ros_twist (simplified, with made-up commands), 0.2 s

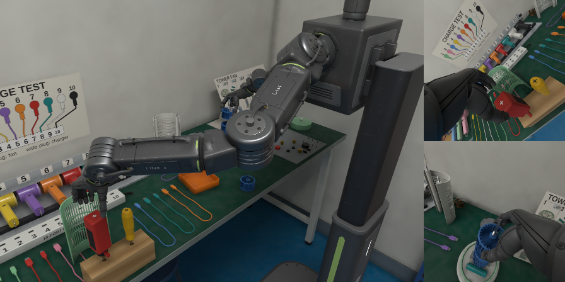R 549 -53 996, 0 40 -92, 100 -4 -2, 51, tips 12 7 105, 20 71 105, 5 71 105, -8 35 47, -18 34 43. L 280 707 1053, -1 9 -100, -100 4 1, 61, tips 13 -3 104, 18 -76 105, 4 -76 106, -10 -76 102, -23 -75 92. Base. Camera -360 953 1582, 62 -62 -48, -70 -72 2

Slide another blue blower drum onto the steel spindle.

right_twist: {linear: {x: -0.001, y: 0.000, z: -0.070}, angular: {x: 0.00, y: 0.00, z: 0.00}}
right_gripper: {position: 0.037}
right_thumb: {thumb_x: 0.000, thumb_y: 0.000, thumb_z: 0.000}
right_index: {index_x: 0.000, index_y: 0.000, index_z: 0.000}
right_middle: {middle_x: 0.000, middle_y: 0.000, middle_z: 0.000}
right_ring: {ring_x: 0.000, ring_y: 0.000, ring_z: 0.000}
right_little: {little_x: 0.000, little_y: 0.000, little_z: 0.000}
left_twist: {linear: {x: 0.000, y: 0.000, z: 0.000}, angular: {x: 0.00, y: 0.00, z: 0.00}}
left_gripper: {position: 0.061}
left_thumb: {thumb_x: 0.000, thumb_y: 0.000, thumb_z: 0.000}
left_index: {index_x: 0.000, index_y: 0.000, index_z: 0.000}
left_middle: {middle_x: 0.000, middle_y: 0.000, middle_z: 0.000}
left_ring: {ring_x: 0.000, ring_y: 0.000, ring_z: 0.000}
left_little: {little_x: 0.000, little_y: 0.000, little_z: 0.000}
cmd_vel: {linear: {x: 0.000, y: 0.000}, angular: {z: 0.00}}
